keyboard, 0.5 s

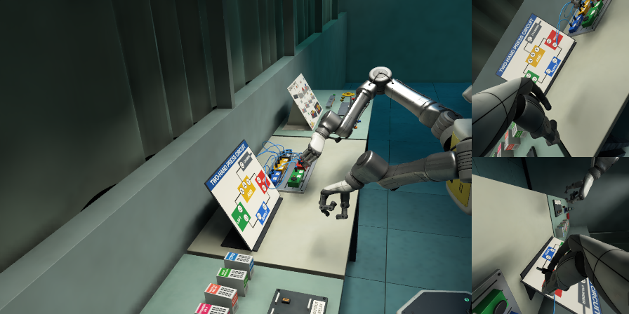R 231 745 1588, -66 74 11, -17 -1 -99, 0, tips 18 40 123, 19 60 124, 7 49 69, -11 46 61. L 266 746 1155, -16 97 -20, 78 0 -63, 12, tips 16 -31 122, 18 -71 124, 7 -47 80, -11 -44 71. Base. Camera 899, -3 40 92, 100 8 0

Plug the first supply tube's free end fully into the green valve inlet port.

R> a18 f34 w87 i1 q15 j24 thumb 1 5 -3 index 1 -4 -3 middle 0 0 1 L> w1
